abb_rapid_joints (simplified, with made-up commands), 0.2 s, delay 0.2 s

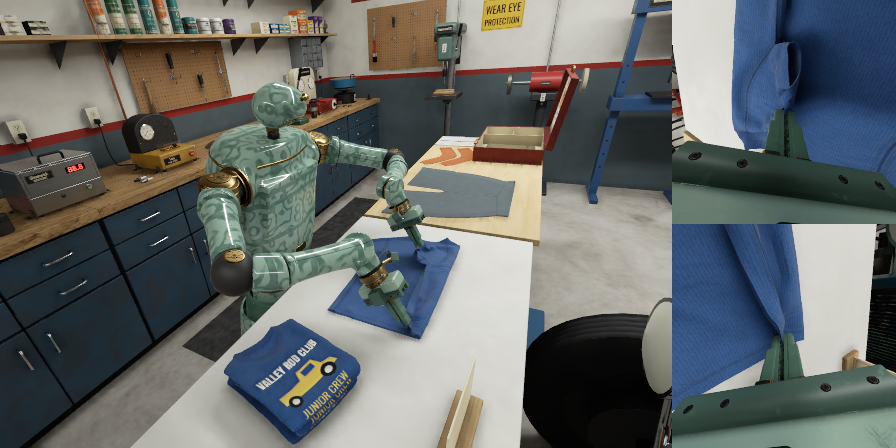R joints 89 46 -92 107 -157 79 -42, 616 -205 31, 55 1 -83, 83 0 55, 3. L joints 83 39 -84 117 78 -102 20, 549 141 44, 47 0 -88, -88 -1 -47, 3. Torso joints 237. Base. Camera 822 -821 631, -46 76 -45, 87 48 -8
T_ROB_R: MoveAbsJ [89.1,45.6,-92.2,106.7,-157.5,79.5,-41.6], v10, fine, tool0;
T_ROB_R: g_MoveTo 2.8;
T_ROB_L: MoveAbsJ [83.4,39.2,-83.7,117.2,77.9,-102.4,20.1], v10, fine, tool0;
T_ROB_L: g_MoveTo 2.7;
Set_torso [237.3];
Set_base [0.0,0.0,0.0];

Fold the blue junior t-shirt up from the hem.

T_ROB_R: MoveAbsJ [88.4,46.0,-92.2,107.2,-158.3,79.0,-40.8], v20, fine, tool0;
T_ROB_R: g_MoveTo 0.2;
T_ROB_L: MoveAbsJ [82.2,39.2,-84.3,117.7,76.2,-102.0,20.6], v30, fine, tool0;
T_ROB_L: g_MoveTo 0.1;
Set_base [0.1,-0.1,0.0];
